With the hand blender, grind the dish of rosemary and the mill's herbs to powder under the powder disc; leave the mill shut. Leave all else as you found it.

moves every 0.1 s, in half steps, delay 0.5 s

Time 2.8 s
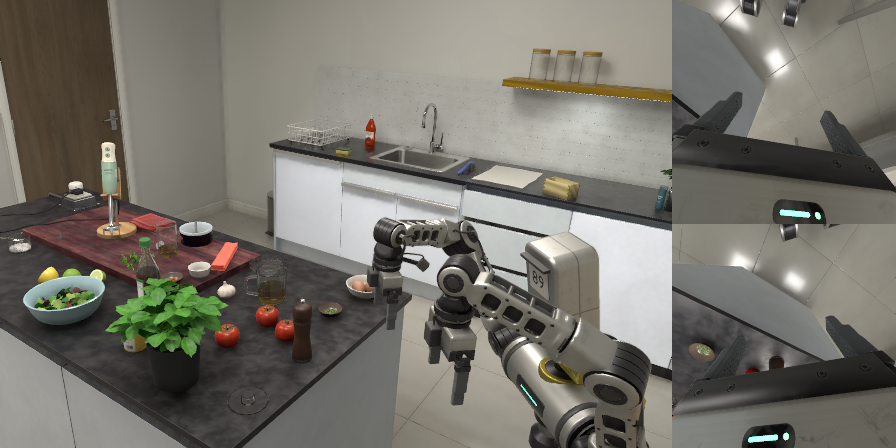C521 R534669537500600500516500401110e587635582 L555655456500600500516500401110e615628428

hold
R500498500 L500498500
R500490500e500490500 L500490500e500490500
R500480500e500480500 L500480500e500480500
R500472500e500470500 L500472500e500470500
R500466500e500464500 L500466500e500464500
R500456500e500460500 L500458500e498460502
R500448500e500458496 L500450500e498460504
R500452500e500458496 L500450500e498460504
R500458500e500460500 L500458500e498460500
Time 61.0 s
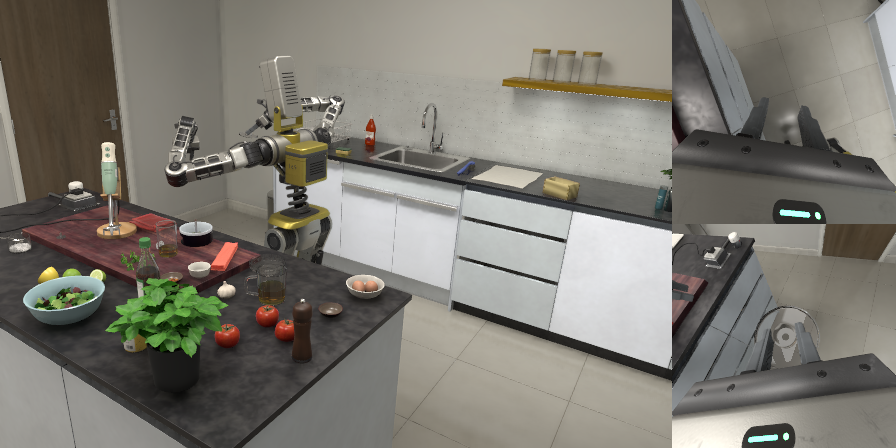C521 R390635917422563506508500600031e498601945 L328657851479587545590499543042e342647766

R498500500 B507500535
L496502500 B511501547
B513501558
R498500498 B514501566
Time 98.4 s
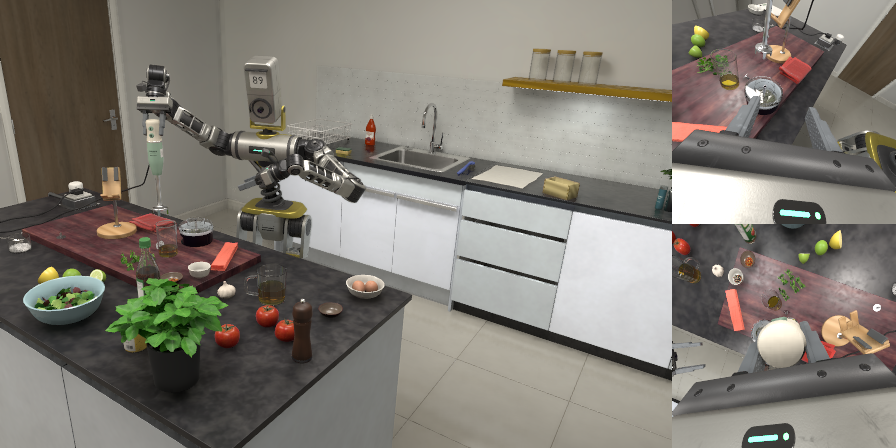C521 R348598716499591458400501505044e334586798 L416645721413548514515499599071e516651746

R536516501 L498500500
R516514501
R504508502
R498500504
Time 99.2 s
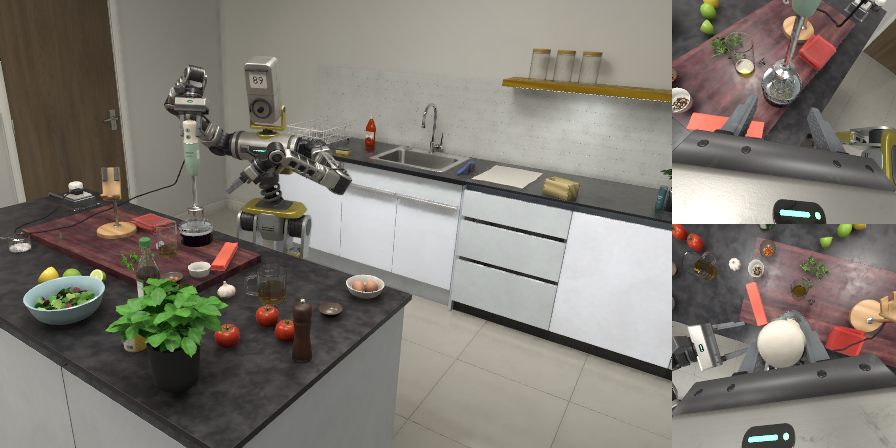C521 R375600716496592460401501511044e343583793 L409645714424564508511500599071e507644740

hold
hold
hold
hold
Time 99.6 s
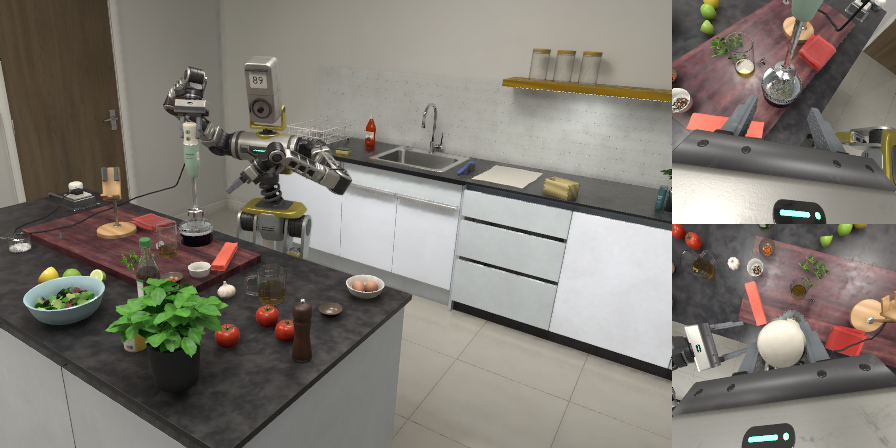C521 R374601716496592460401501511044e343583793 L409645714424564508511500599071e507644740

hold
R500500504
R500504506
R498506506
R498506506
R498506504
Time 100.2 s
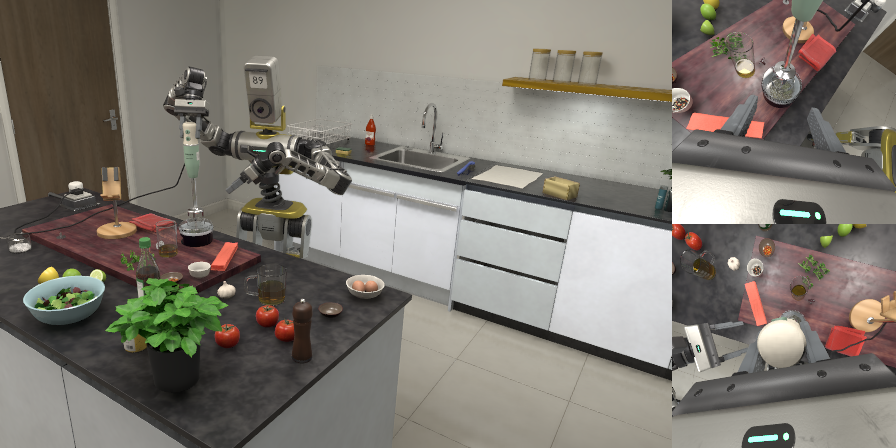C521 R374601716496592460401501511044e343583793 L409645714424564508511500599071e507644740

R500504504502500500500
R502504502
R502506502
R502506502
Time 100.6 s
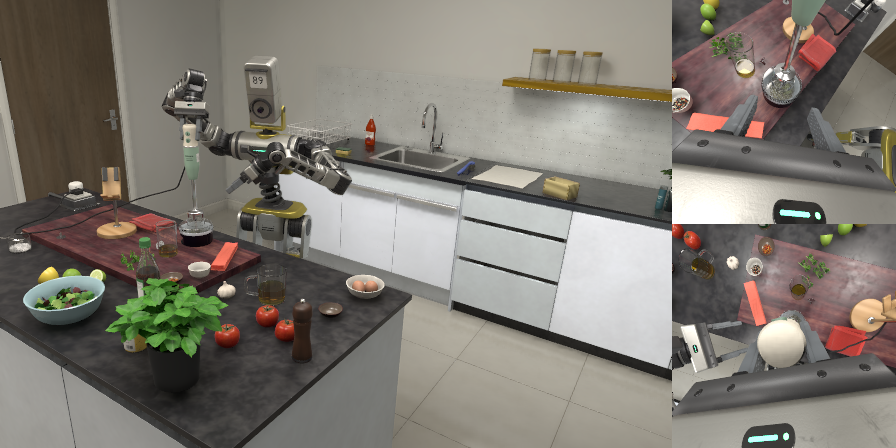C521 R374603717496592460401501511044e342584794 L409645714424564508511500599071e507644740

R500504504
R500504504
R502504502
R502504502
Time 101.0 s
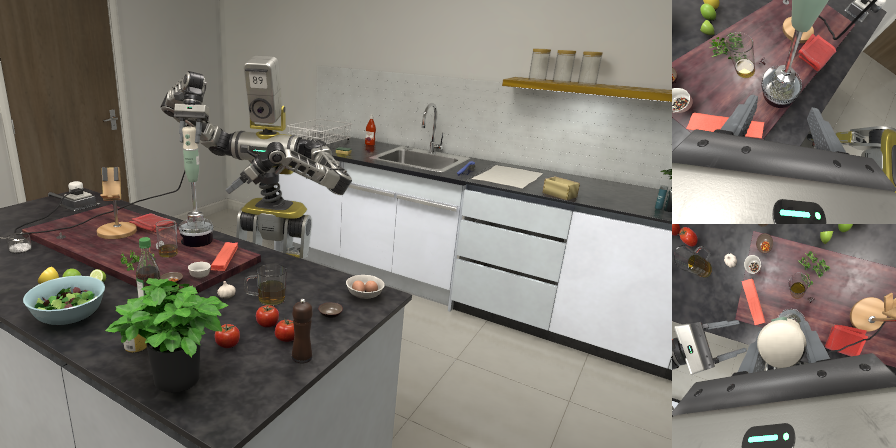C521 R374606717496592461401500510044e340584793 L409645714424564508511500599071e507644740

R502508502
R500494500
hold
hold
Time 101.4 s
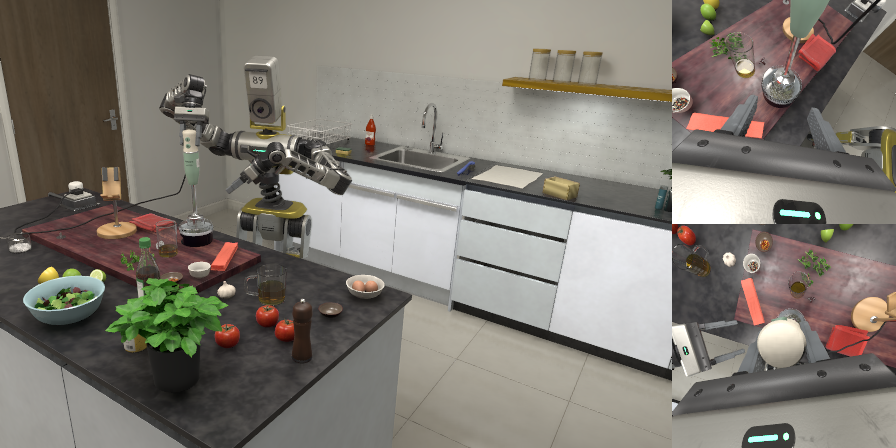C521 R374608717496592461401500511044e339585794 L409645714424564508511500599071e507644740

hold
hold
hold
hold
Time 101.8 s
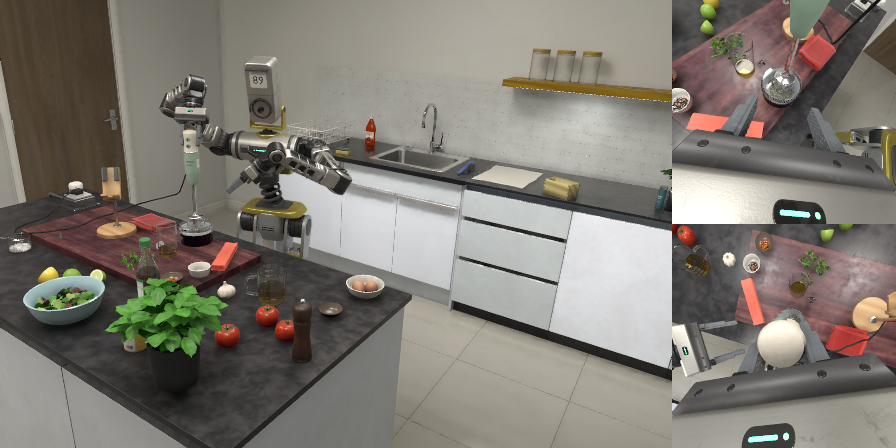C521 R374608717496592461401500511044e339585794 L409645714424564508511500599071e507644740

hold
hold
R500496502 L492482503501500508500
R500498502 L482462505501500516500
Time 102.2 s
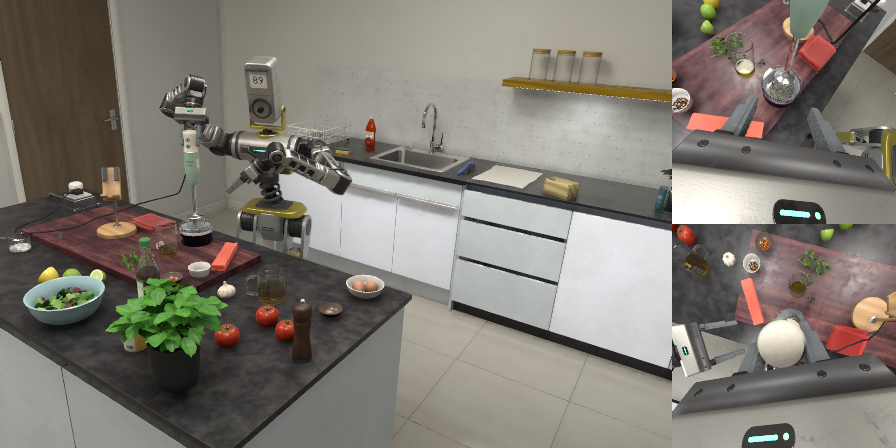C521 R374608717496592461401500511044e339585793 L409645714424564508511500599071e507644740

R502500502 L472438504502500526500
R502504502 L463420505503500534500
R500508500 L457408507505500539500
R500510500 L453402508505500543500
R500512498 L449408506505500541500
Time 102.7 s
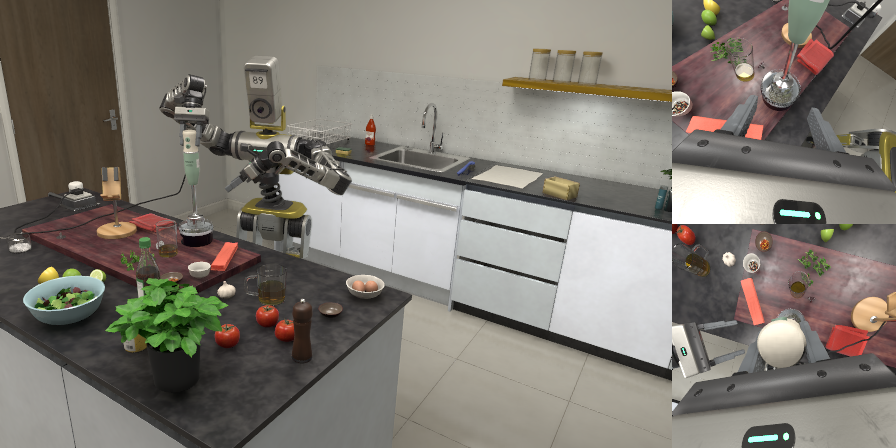C521 R374608717496592461401500511044e339585793 L408643714421561508511500599071e507644740

R500514498 L447422506503500532500
L443446505502500524500
L439466505501500516500
L437484505
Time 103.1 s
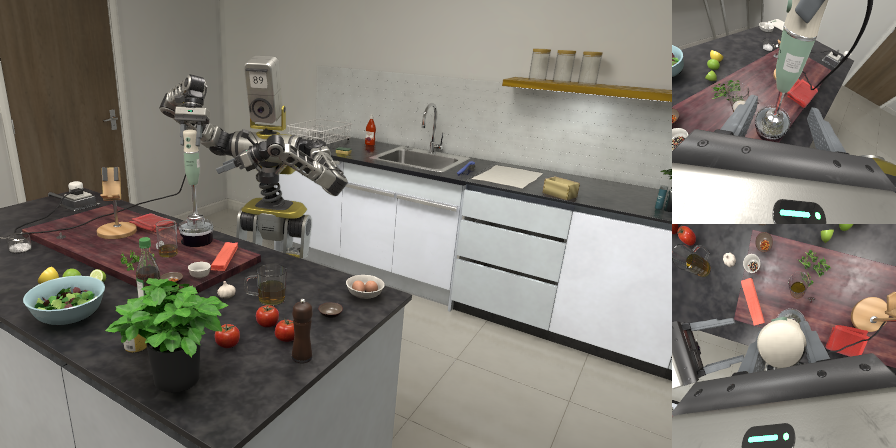C521 R374608717496592461401500511044e339585794 L399624716408538510511500599071e503644739

L440496503500498502494
L448502504
L460500503
L470500502
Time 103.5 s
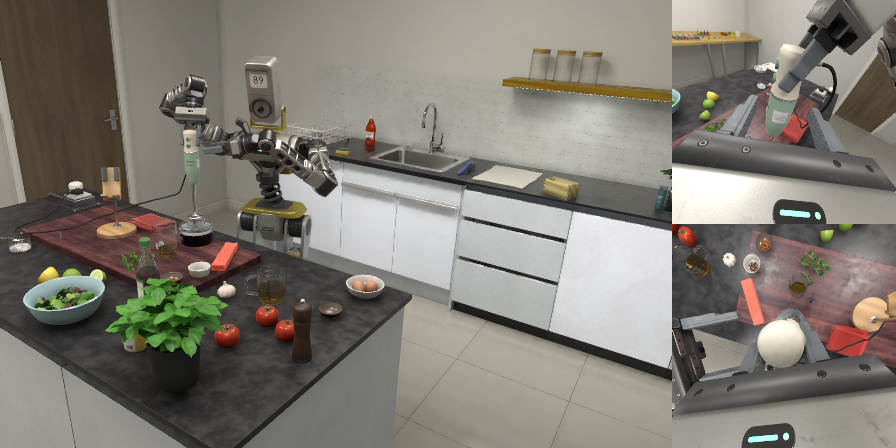C521 R374608717496592460401500511044e338586794 L387609718402517511511500599071e493645737

L480502500
hold
L498500498
hold
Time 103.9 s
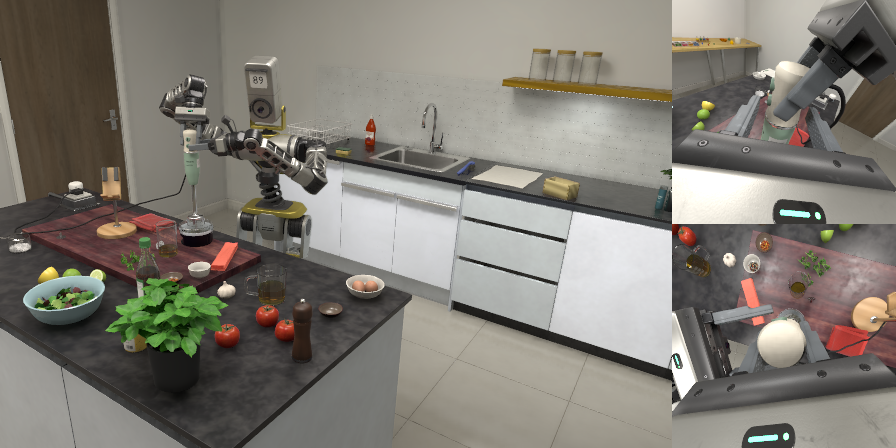C521 R374608717496592460401500511044e338586794 L374608719402515510511500599065e482642736

hold
hold
hold
hold
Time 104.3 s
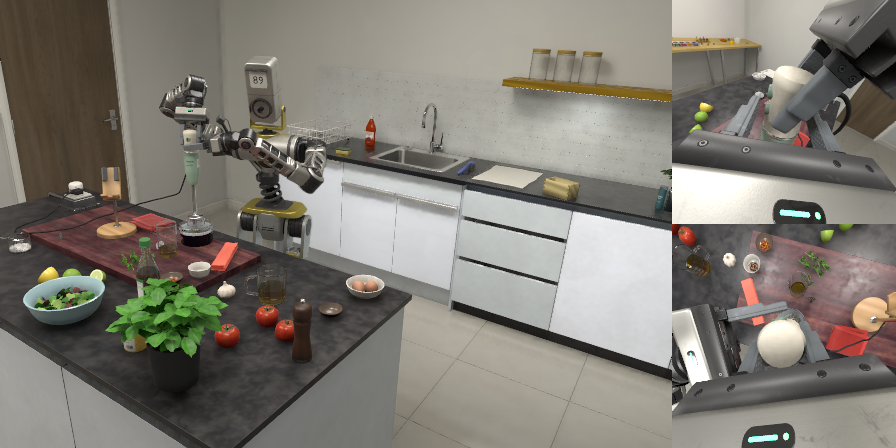C521 R374608717496592460401500511044e338586794 L371608719402515510510501599065e480642736

L498502496
hold
hold
hold
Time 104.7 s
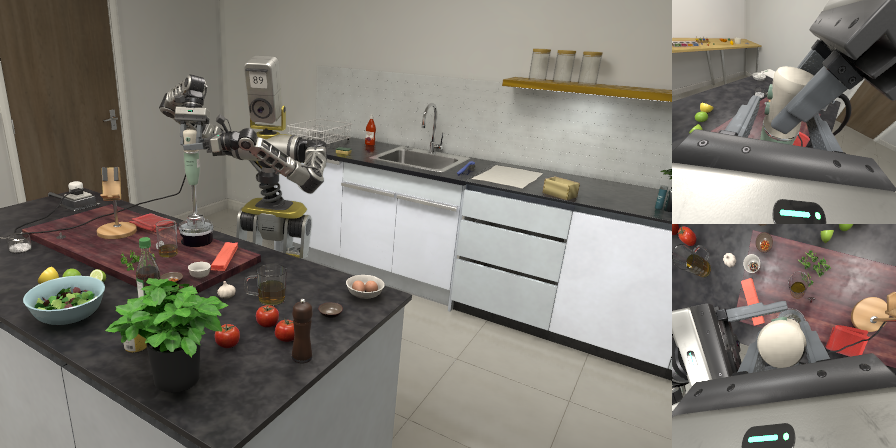C521 R374608717496592460401500511044e338586794 L371608719402515510510501599065e480642736

hold
L500500498502500500460
L500500498502500500460
L500502498500500500460
hold
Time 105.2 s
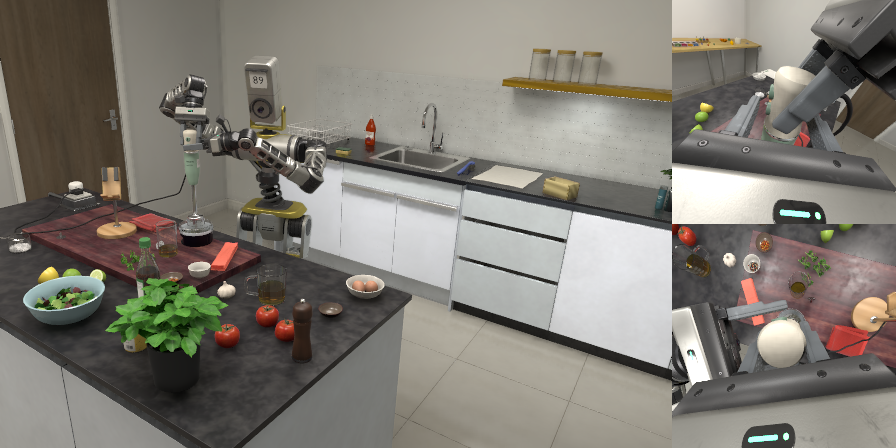C521 R374608717496592460401500511044e338586794 L371608719402515510510501599065e480642736

hold
L500500494500498500490
L500494496500500500490
L500494498498500500490
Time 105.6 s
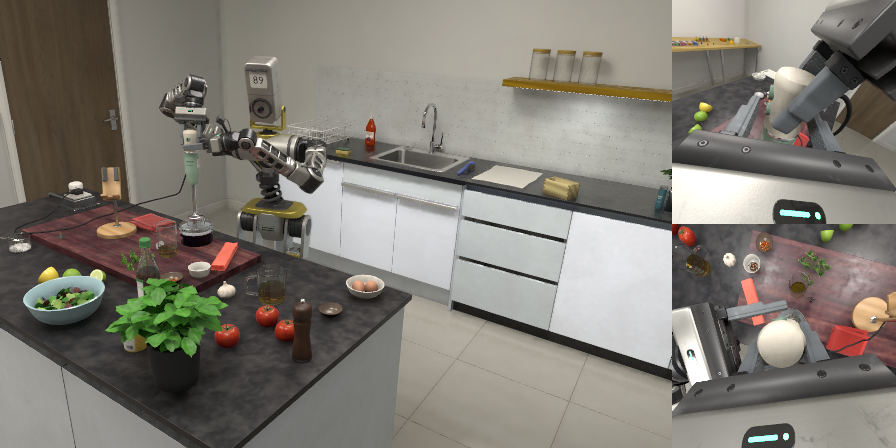C521 R374608717496592460401500511044e338586794 L371608719402515510510500599065e480642736

L500494498500498502500
hold
hold
L500494496
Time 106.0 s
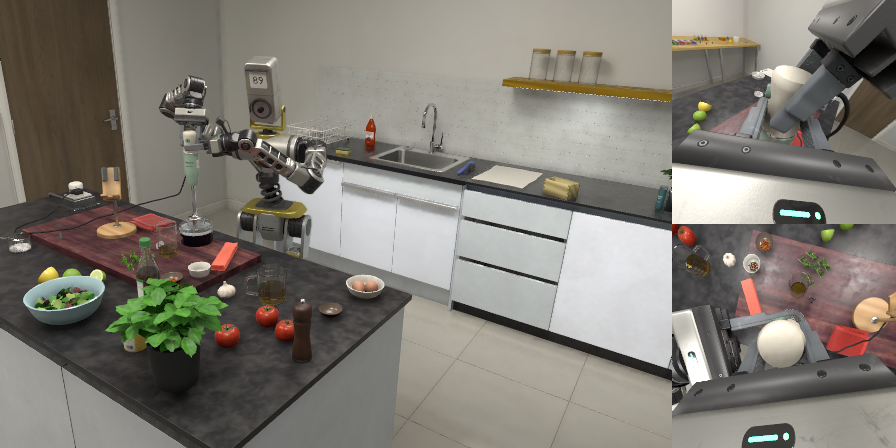C521 R374609717496592461401501510044e338586794 L371609719402515511511500599045e480642736

hold
hold
hold
hold
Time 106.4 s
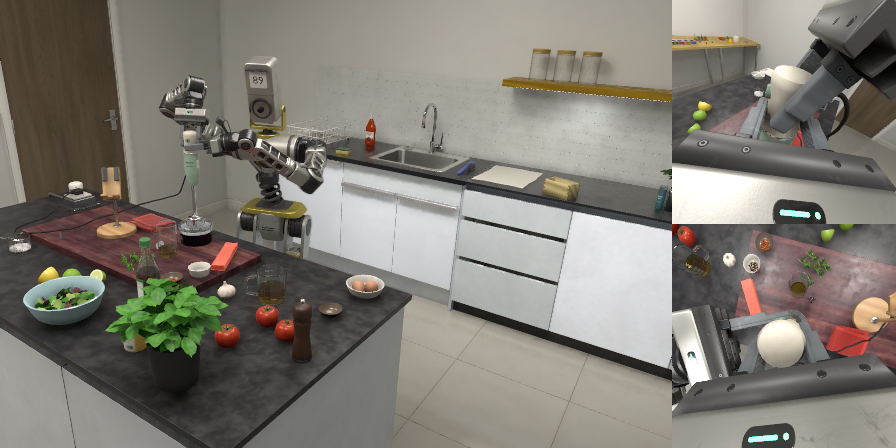C521 R374609717496592461401500510044e338586794 L371609719402515511511500599044e480642736

hold
hold
hold
hold
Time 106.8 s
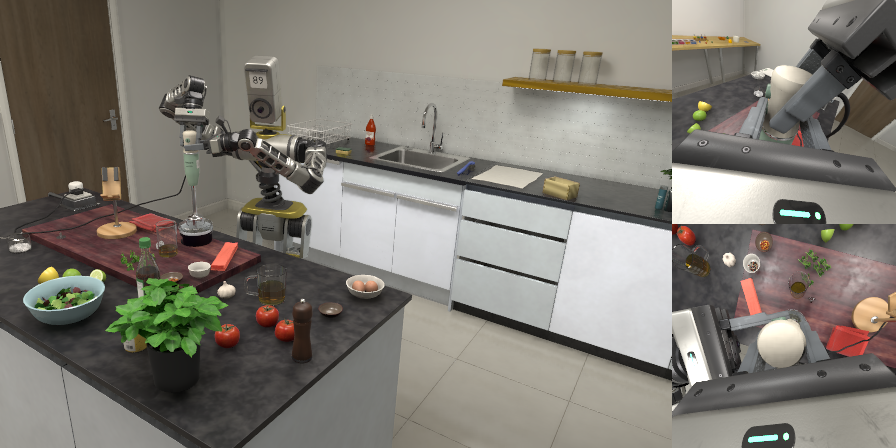C521 R374609717496592461401500511044e338586794 L371609719402515511511500599044e480642736

hold
hold
hold
hold
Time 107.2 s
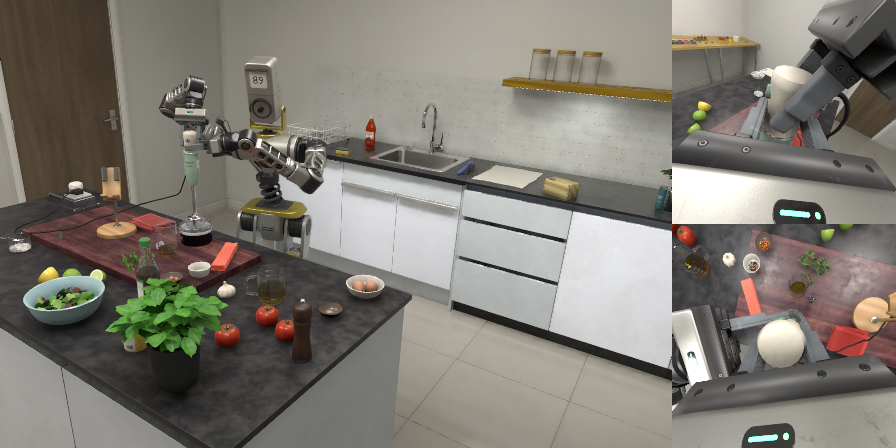C521 R374609717496592461401500511044e338586794 L371609719402515511511500599044e480642736

hold
hold
hold
hold
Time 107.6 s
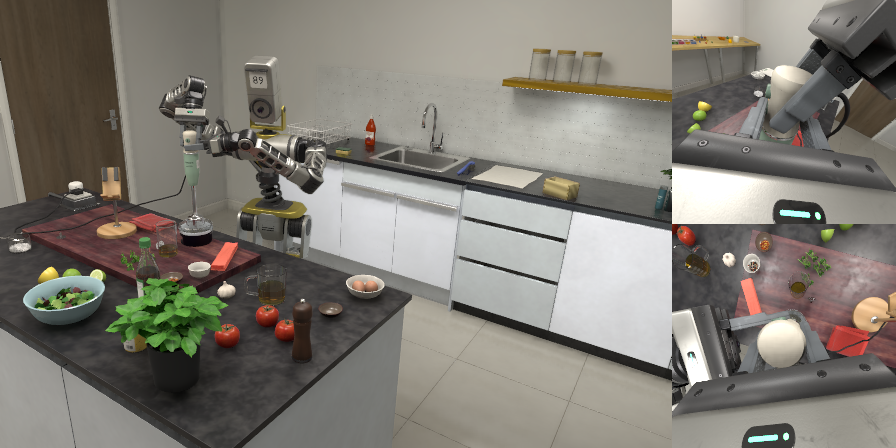C521 R374609717496592461401500511044e338586794 L371609719402515511511500599044e480642736

hold
hold
hold
hold
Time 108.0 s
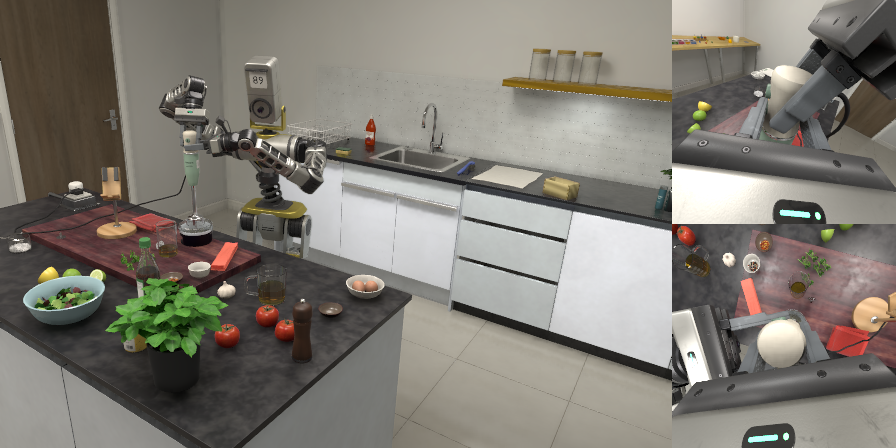C521 R374609717496592461401500511044e338586794 L371609719402515511511500599044e480642736

hold
hold
hold
hold
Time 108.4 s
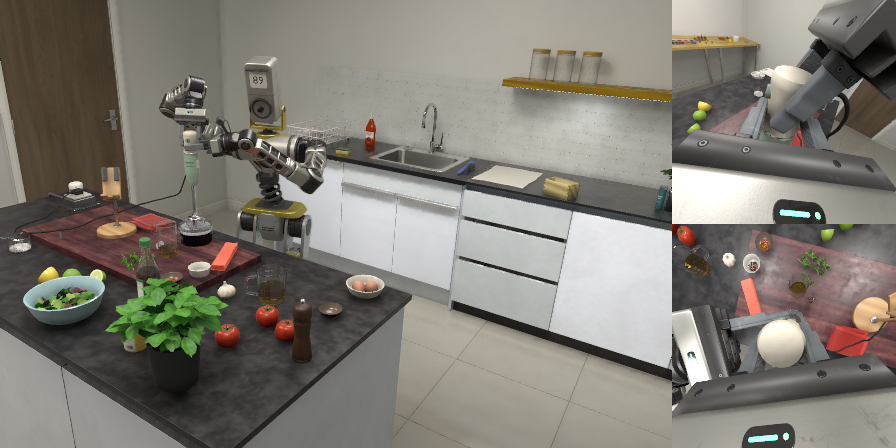C521 R374609717496592461401500511044e338586794 L371609719402515511511500599044e480642736

hold
hold
hold
hold
